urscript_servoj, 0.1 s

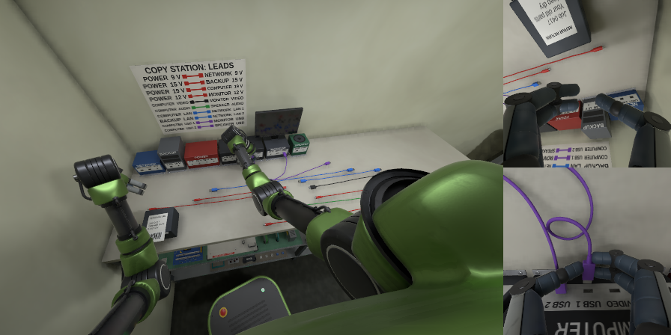R joints -2 40 61 -41 -105 -87, 686 -266 879, 2 0 -100, 17 98 0, 9, tips 0 -12 128, 12 13 130, -12 14 131. L joints 0 24 118 -22 -103 -135, 609 232 1047, 23 -19 -96, 63 78 0, 20, tips 0 19 129, 12 -18 130, -12 -18 130. Torso joints 600. Base. Head -24 50. Camera 105 -31 1601, 58 -26 -77, -41 -91 0
servoj([-0.0423, 0.6900, 1.0718, -0.7140, -1.8369, -1.5128]) # right
rq_move(237) # right
set_thumb([0.000, -0.012, 0.128]) # right
set_index([0.012, 0.013, 0.130]) # right
set_middle([-0.012, 0.014, 0.131]) # right
servoj([-0.0055, 0.4236, 2.0545, -0.3770, -1.7906, -2.3506]) # left
rq_move(215) # left
set_thumb([0.000, 0.019, 0.129]) # left
set_index([0.012, -0.018, 0.130]) # left
set_middle([-0.012, -0.018, 0.130]) # left
set_torso([0.600])
set_base([0.000, 0.000, 0.0000])
set_head([-0.4197, 0.8737])

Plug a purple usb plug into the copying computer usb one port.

servoj([-0.0418, 0.6964, 1.0551, -0.7127, -1.8298, -1.5073]) # right
rq_move(255) # right
set_thumb([0.000, -0.007, 0.126]) # right
set_index([0.012, 0.009, 0.128]) # right
set_middle([-0.012, 0.008, 0.128]) # right
servoj([-0.0053, 0.4241, 2.0526, -0.3767, -1.7898, -2.3502]) # left
set_index([0.012, -0.018, 0.131]) # left
set_base([0.000, 0.000, 0.0001])
